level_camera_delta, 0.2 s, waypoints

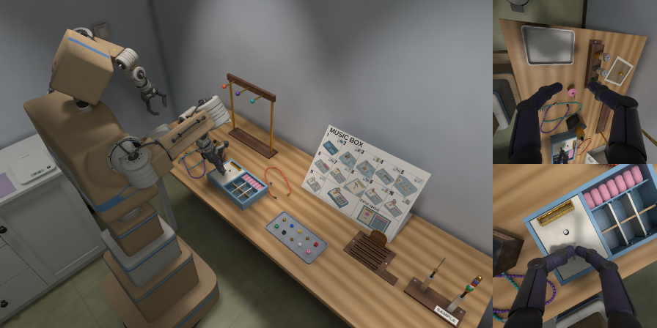R -142 995 1023, 34 94 7, 20 1 -98, 0, tips 0 -7 145, 0 6 146. L -459 878 1349, 22 95 24, 61 -32 73, 40, tips 0 29 146, 0 -28 146. Base. Camera 1069, -3 69 73, 100 4 0

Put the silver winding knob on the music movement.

R499502499t500512494i500481490 L500500500500500500499t500499500i500500500 B500500500
